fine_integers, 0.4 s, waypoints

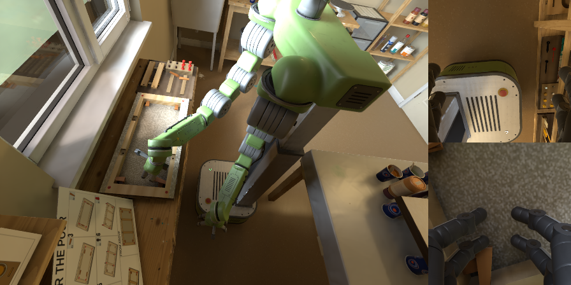R 457 200 816, 23 -7 -97, -29 -96 0, 26, tips 18 -21 146, 18 21 147, -18 21 147, -18 -21 146. L 148 349 572, 0 0 -100, 99 -11 0, 126, tips 18 74 147, 18 -74 147, -18 -74 147, -18 74 147. Base. Camera 278 571 1636, -9 -57 -82, -99 -5 14
45658,19986,81562,30475,-4526,3741,2595,1842,-2099,14632,1842,2096,14679,-1842,2067,14661,-1842,-2067,14627,14783,34893,57171,-23429,-20913,0,12610,1842,7399,14658,1842,-7407,14654,-1842,-7407,14654,-1842,7407,14654,0,0,0

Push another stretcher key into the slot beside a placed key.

44841,21247,81874,30462,-4526,3736,2613,1842,-2163,14686,1842,2181,14700,-1842,2037,14670,-1842,-2014,14652,14796,34915,57152,-23431,-20911,6,12610,1842,7400,14657,1842,-7408,14653,-1842,-7409,14653,-1842,7408,14653,3,-7,-2
